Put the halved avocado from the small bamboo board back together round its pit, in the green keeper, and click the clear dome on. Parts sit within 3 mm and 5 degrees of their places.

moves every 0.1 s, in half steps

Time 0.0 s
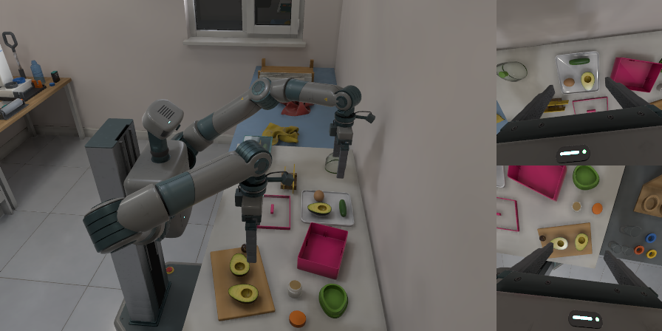C534 R500688434500600500491500400128e425639399 L578697537500600500491500400128e512646588

R499498502 L497498503
R499496502 L497496503
R499490502e504492501 L497490503e503498495
R497480503e504482501 L499482502e503488495
R497470503e504472501 L499472502e503478495
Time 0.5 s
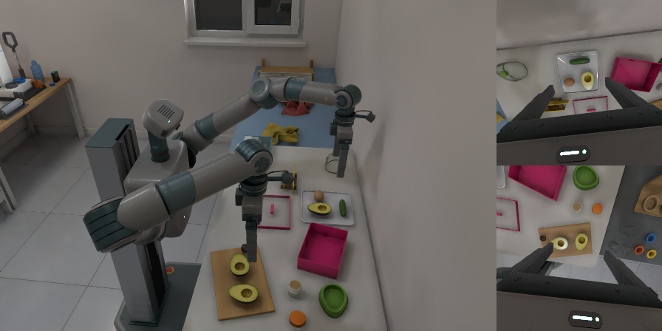C534 R500687434500600500491500400128e425638399 L578696537500600500491500400128e512645588

R497462503e504464501 L497462503e503468495
R499454502e504456501 L497454503e503462495
R499444502e505450503 L497444503e504456493
R499436502e505444503 L498436501e503454489
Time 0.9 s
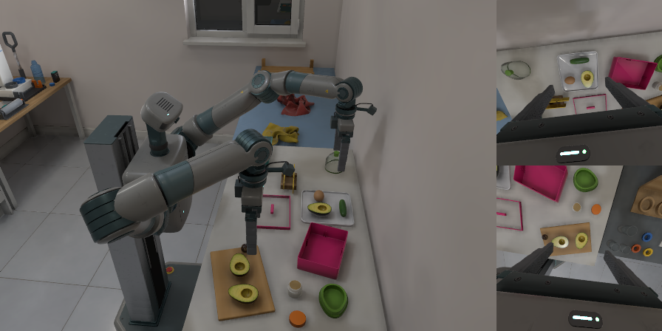C534 R500680434500600500491500400128e425631399 L578689537500600500491500400128e512638588

R497434503e505442503 L498434501e503452489
R496440501e504444501 L499440502e502450493
R496442501e504444501 L497442503e503450495
R499444502e504444501 L497444503e503450495
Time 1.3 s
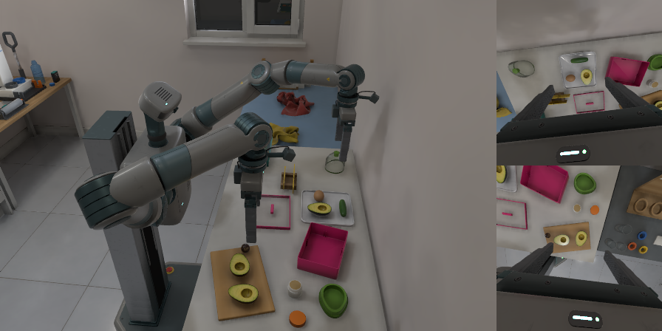C534 R500670434500600500491500400128e425621399 L579678537500600500491500400128e512629588

R499442502e504444501 L497444503e503450495
R499442502e504444501 L497444503e503450495
R497442503e504444501 L497444503e502450493
R497444503e504446501 L497444503e503452495
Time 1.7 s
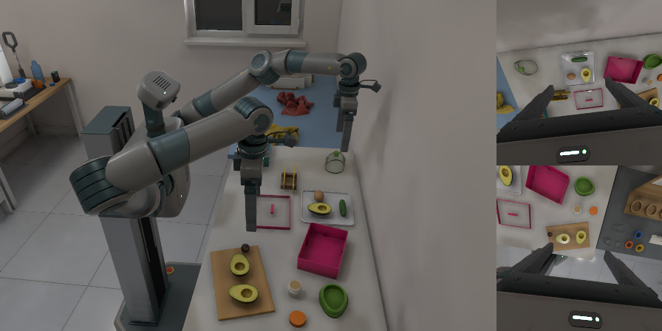C534 R500660434500600500491500400128e425611399 L578669537500600500491500400128e512619588

R497444503e504446501 L499444502e502452493
R499446502e506446500 L499446502e505452494
R499444502e506446500 L499444502e505450494
R499442502e506444500 L497442503e503450495
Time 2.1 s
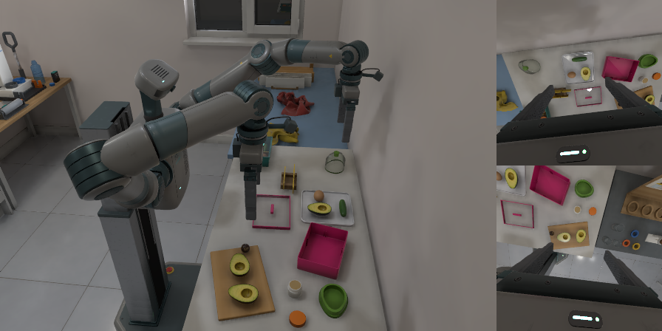C534 R500651434500600500491500400128e425602399 L579660537500600500491500400128e512610588

R497442503e504444501 L497444503e503450495
R497442503e504444501 L497442503e503450495
R497442503e504444501 L497442503e502450493
R499440502e505444503 L497440503e502450493
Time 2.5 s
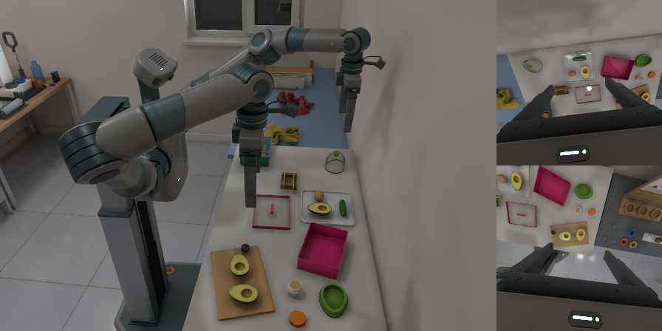C534 R500641434500600500491500400128e425593399 L579650537500600500491500400128e512601588

R499444502e506446500 L497444503e502452493
R499444502e506446500 L497446503e505452494
R497446503e506446500 L497446503e505452494
R497442503e504444501 L497444503e504452493
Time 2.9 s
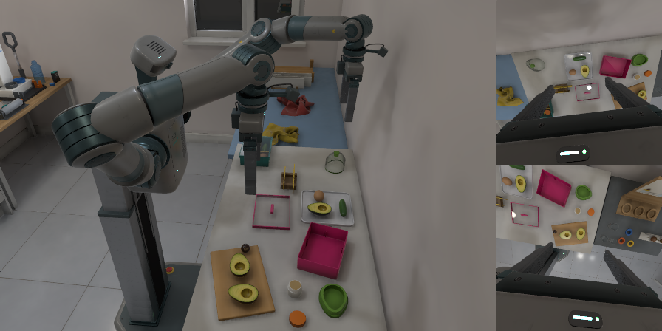C534 R500632434500600500491500400128e425583399 L579641537500600500491500400128e512591588

R497444503e504446501 L497444503e502452493
R497444503e504446501 L497444503e502452493
R497444503e506446500 L497444503e505452494
R499444502e506446500 L497444503e505452494
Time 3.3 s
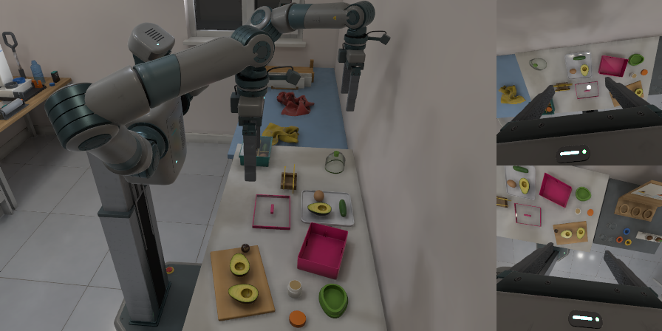C534 R500623434500600500491500400128e425574399 L579631537500600500491500400128e512582588

R499444502e506446500 L497444503e505452494
R497444503e504446501 L497446503e504452493
R497446503e504446501 L497448503e503452495
R497454503e506448498 L497454503e503452497
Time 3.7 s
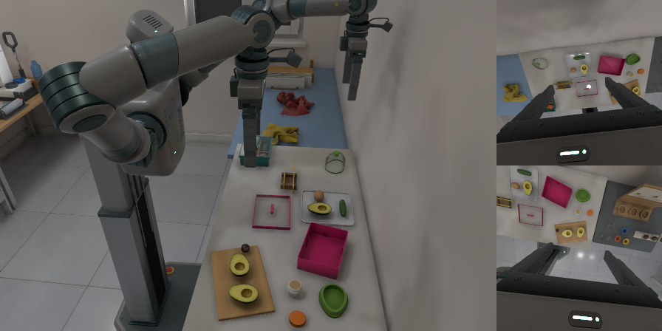C534 R500614434500600500491500400128e425565399 L579622537500600500491500400128e512573588

R497462503e506456498 L497462503e504460499
R497472503e506470498 L497474503e506474498
L497484503e505490494
hold
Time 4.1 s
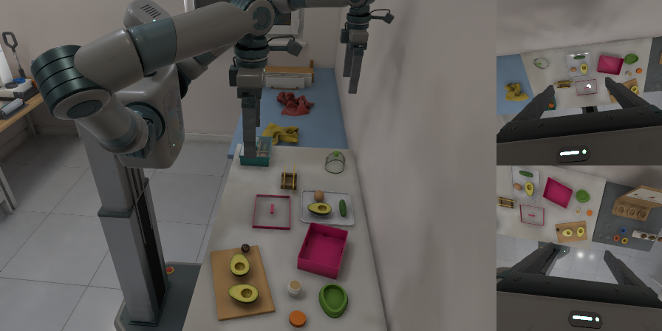C534 R500609434500600500491500400128e425559398 L578618537500600500491500400128e512566589

hold
hold
hold
B500499499
L497498505 B498496492
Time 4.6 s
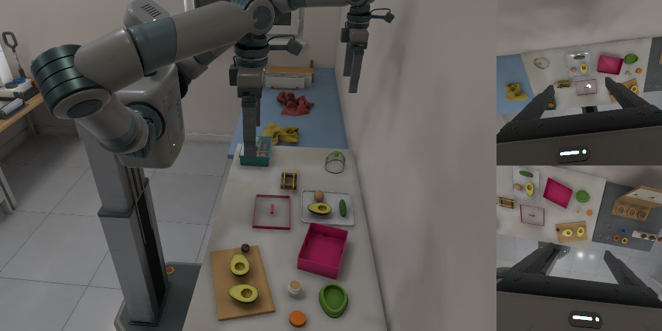C534 R500609434500600500491500400128e424559398 L578617536500600500491500400128e512566588

B496490479
B493484464
B490478452
B487472442
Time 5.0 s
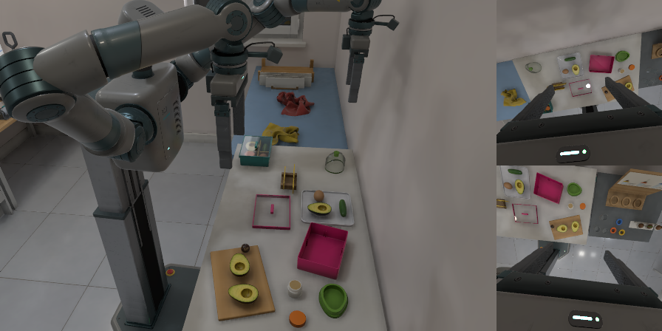C534 R486608420499600500481500402128e407559391 L575618514500600499481499402128e513566572

B485468434
L493496498 B484467429
B484467427
B484468429
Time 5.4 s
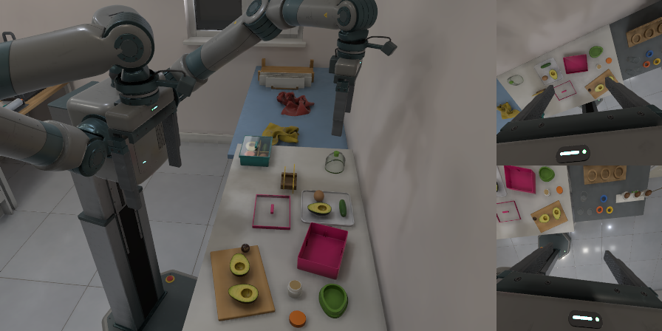C534 R449609390500600501461501408128e366559380 L555617463500600500461500408128e509566534

B485470433
B486472439
R502496508 B489476448
B492482460
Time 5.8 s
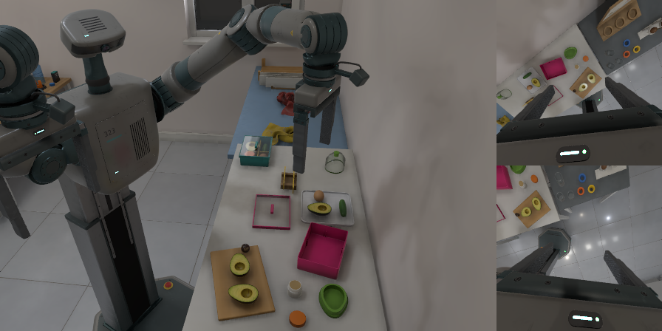C534 R413609373500600501445501417128e331559379 L531617426500600500445500417128e498566503

B495488474
B498494488
hold
hold
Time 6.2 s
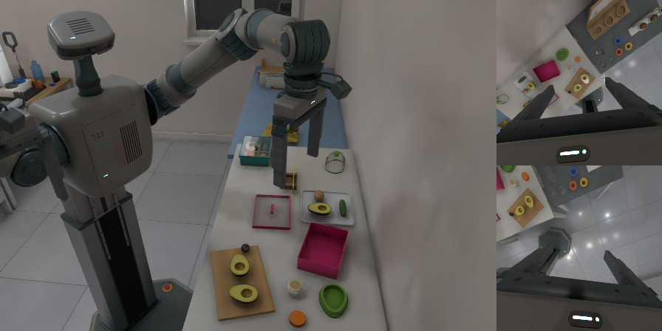C534 R404609370500600500441500420128e322558379 L524617416500600500441500420128e495566496

hold
hold
hold
hold
